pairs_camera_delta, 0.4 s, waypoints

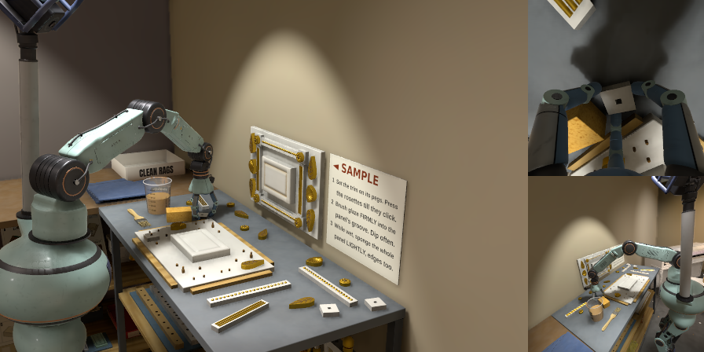R -243 148 2164, -1 96 27, 63 22 -75, 49, tips 0 -32 146, 28 16 146, -29 17 146. Base. Camera 755, 1 -96 -27

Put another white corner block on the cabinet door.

position x=+1 y=-11 z=-4 rotation rx=+0.0 ry=-1.4 rz=-0.4 grip=-15 thumb thumb_x=+0 thumb_y=+5 thumb_z=-1 index index_x=-7 index_y=-5 index_z=-2 middle middle_x=+7 middle_y=-4 middle_z=-2 | base forward=+0 left=+0 turn_left=+0.0
